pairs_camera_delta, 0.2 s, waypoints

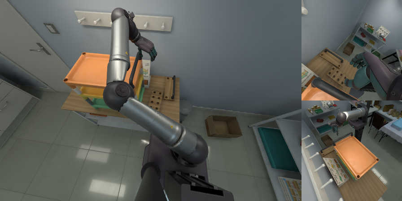R -24 -281 637, -4 35 94, 100 10 0, 50, tips 15 14 124, 21 79 125, 4 79 125, -13 80 121, -27 82 109. Base. Camera 958, 0 -48 -88

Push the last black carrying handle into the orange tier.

position x=+75 y=+9 z=+88 rotation rx=-0.1 ry=+0.2 rz=-0.4 grip=+1 thumb thumb_x=+0 thumb_y=+0 thumb_z=+0 index index_x=+0 index_y=+0 index_z=+0 middle middle_x=+0 middle_y=+0 middle_z=+0 ring ring_x=+0 ring_y=+0 ring_z=+0 little little_x=+0 little_y=+0 little_z=+0 | base forward=+0 left=+0 turn_left=+0.0
